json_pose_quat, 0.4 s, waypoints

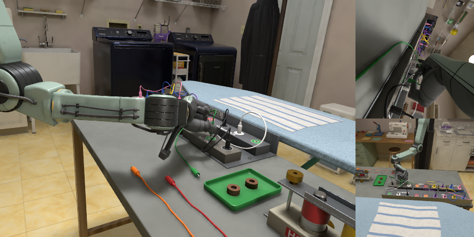R 664 -192 70, 92 -13 -36, 16 98 7, 0, tips 23 41 129, 25 65 131, 8 55 75, -13 52 67. Base. Camera 183 -773 329, 50 81 -31, 86 -50 6
{"arm": {"position": [0.664, -0.192, 0.070], "rotation": [0.565, 0.086, 0.820, -0.017], "gripper": 0.000, "thumb": [0.023, 0.041, 0.129], "index": [0.025, 0.065, 0.131], "middle": [0.008, 0.055, 0.075], "ring": [-0.013, 0.052, 0.067]}, "base": [0.000, 0.000, 0.000]}

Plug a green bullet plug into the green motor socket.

{"arm": {"position": [0.665, -0.191, 0.062], "rotation": [0.561, 0.066, 0.824, -0.046], "thumb": [0.023, 0.050, 0.125], "index": [0.027, 0.055, 0.126], "middle": [0.008, 0.054, 0.075], "ring": [-0.013, 0.051, 0.068]}}
